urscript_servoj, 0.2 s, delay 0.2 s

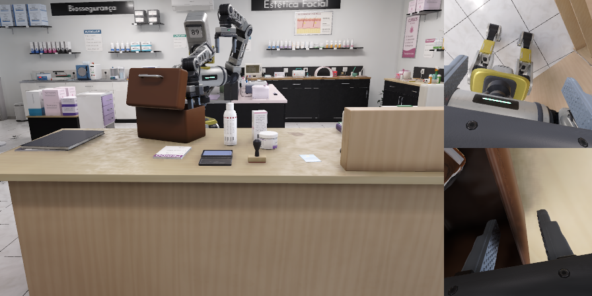R joints 121 -10 119 79 59 75 102, 497 -406 1057, 8 3 -100, -35 94 0, 44. L joints 158 6 -105 75 -23 104 -112, 279 -17 1326, 0 0 -100, 0 -100 0, 110. Torso joints 421. Camera 1740 -1332 1305, -73 63 -26, 66 75 -2
servoj([2.1157, -0.1788, 2.0827, 1.3726, 1.0348, 1.3157, 1.7855]) # right
rq_move(152) # right
servoj([2.7564, 0.1067, -1.8379, 1.3081, -0.4093, 1.8069, -1.9599]) # left
rq_move(0) # left
set_torso([0.421])

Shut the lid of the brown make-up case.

servoj([2.1165, -0.1790, 2.0822, 1.3712, 1.0347, 1.3196, 1.7878]) # right
rq_move(255) # right
